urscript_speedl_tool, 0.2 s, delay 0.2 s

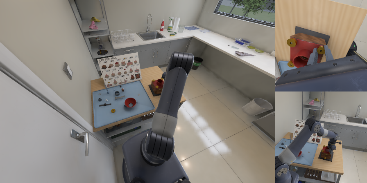R 276 641 626, 0 100 0, 73 0 -68, 25. Base. Camera 748, 0 76 64, 100 0 0

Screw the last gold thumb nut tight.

speedl(in_tool([0.000, 0.000, 0.000, -0.01, 0.04, 2.09]), a=5)
rq_move(225)
set_base([0.000, 0.000, 0.00])
